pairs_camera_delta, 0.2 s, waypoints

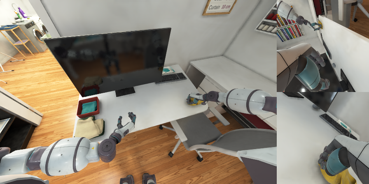R 520 112 928, 0 67 74, -40 -68 62, 0, tips 20 58 149, 32 65 153, 6 69 153. L -96 185 678, -26 -45 85, -96 20 -18, 46, tips 21 -25 153, 30 -91 155, 6 -92 155. Base. Head -5 48. Camera 1072, 0 -67 -74

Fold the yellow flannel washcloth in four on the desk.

R: position x=-2 y=-13 z=-14 thumb thumb_x=+5 thumb_y=+22 thumb_z=-10 index index_x=-3 index_y=-16 index_z=-8 middle middle_x=+1 middle_y=-9 middle_z=-4 | L: position x=+0 y=+0 z=+0 grip=+1 thumb thumb_x=+0 thumb_y=+0 thumb_z=+0 index index_x=+0 index_y=+0 index_z=+0 middle middle_x=+0 middle_y=+0 middle_z=+0 | base forward=+0 left=+0 turn_left=+0.0
